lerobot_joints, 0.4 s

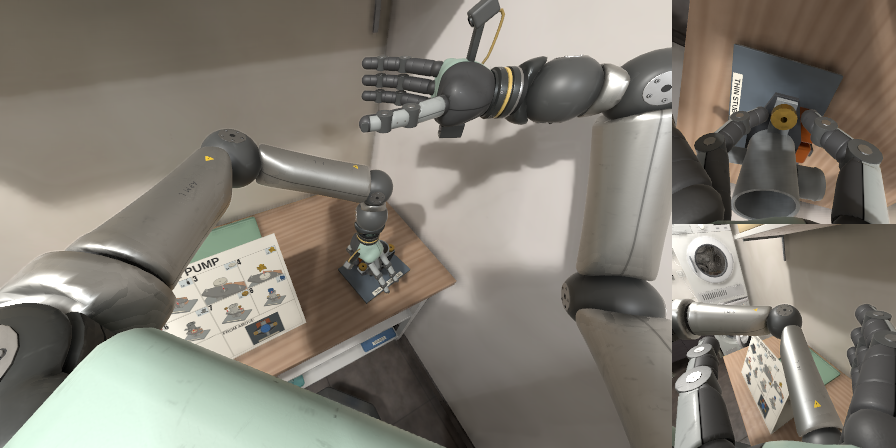R joints 63 14 -18 100 -78 21 160, 474 87 603, -23 97 -7, 97 23 -2, 126, tips 0 -75 145, 23 74 147, 0 74 147, -23 74 147. L joints 86 18 -107 88 -72 -4 47, 521 68 94, 0 0 -100, 41 91 0, 32, tips 0 26 145, 23 -102 129, 0 -23 147, -23 -103 129. Torso joints 836. Base. Camera 130 25 740, 62 21 -76, 32 -95 0
{"right_j1.pos": 62.6, "right_j2.pos": 13.6, "right_j3.pos": -18.5, "right_j4.pos": 100.0, "right_j5.pos": -78.0, "right_j6.pos": 21.4, "right_j7.pos": 160.2, "right_grip.pos": 100, "right_thumb_x.pos": 0.0, "right_thumb_y.pos": -75.3, "right_thumb_z.pos": 145.1, "right_index_x.pos": 23.0, "right_index_y.pos": 73.6, "right_index_z.pos": 146.7, "right_middle_x.pos": 0.0, "right_middle_y.pos": 73.6, "right_middle_z.pos": 146.7, "right_ring_x.pos": -23.0, "right_ring_y.pos": 73.6, "right_ring_z.pos": 146.7, "left_j1.pos": 85.6, "left_j2.pos": 17.7, "left_j3.pos": -106.7, "left_j4.pos": 88.4, "left_j5.pos": -71.7, "left_j6.pos": -4.1, "left_j7.pos": 46.8, "left_grip.pos": 25, "left_thumb_x.pos": 0.0, "left_thumb_y.pos": 26.3, "left_thumb_z.pos": 144.6, "left_index_x.pos": 23.0, "left_index_y.pos": -102.2, "left_index_z.pos": 129.3, "left_middle_x.pos": 0.0, "left_middle_y.pos": -23.0, "left_middle_z.pos": 146.9, "left_ring_x.pos": -23.0, "left_ring_y.pos": -102.5, "left_ring_z.pos": 129.1, "t1.pos": 836.5, "forward.pos": 0.0, "left.pos": 0.0, "turn_left.pos": 0.0}

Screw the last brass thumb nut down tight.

{"right_j1.pos": 62.5, "right_j2.pos": 13.6, "right_j3.pos": -18.5, "right_j4.pos": 100.0, "right_j5.pos": -78.0, "right_j6.pos": 21.4, "right_j7.pos": 160.2, "right_grip.pos": 100, "right_thumb_x.pos": 0.0, "right_thumb_y.pos": -75.3, "right_thumb_z.pos": 145.1, "right_index_x.pos": 23.0, "right_index_y.pos": 73.6, "right_index_z.pos": 146.8, "right_middle_x.pos": 0.0, "right_middle_y.pos": 73.6, "right_middle_z.pos": 146.8, "right_ring_x.pos": -23.0, "right_ring_y.pos": 73.6, "right_ring_z.pos": 146.8, "left_j1.pos": 85.6, "left_j2.pos": 17.6, "left_j3.pos": -106.8, "left_j4.pos": 88.2, "left_j5.pos": -71.7, "left_j6.pos": -4.0, "left_j7.pos": 46.6, "left_grip.pos": 17, "left_thumb_x.pos": 0.0, "left_thumb_y.pos": 19.9, "left_thumb_z.pos": 145.0, "left_index_x.pos": 23.0, "left_index_y.pos": -101.8, "left_index_z.pos": 129.4, "left_middle_x.pos": 0.0, "left_middle_y.pos": -17.0, "left_middle_z.pos": 146.9, "left_ring_x.pos": -23.0, "left_ring_y.pos": -103.0, "left_ring_z.pos": 129.5, "t1.pos": 836.5, "forward.pos": 0.1, "left.pos": 0.1, "turn_left.pos": 0.0}
